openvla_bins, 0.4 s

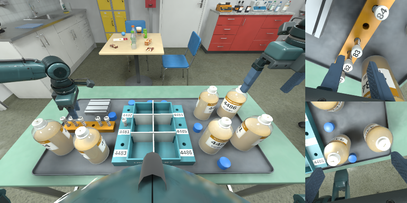R 328 -40 345, 0 71 71, 100 0 0, 110. L -333 46 515, -13 73 67, 27 68 -68, 38. Base. Head 0 45. Camera 530, 0 -71 -71

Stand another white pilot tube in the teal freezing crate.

128 128 128 128 128 128 255 129 130 129 128 128 128 88 128 128 128 128 128
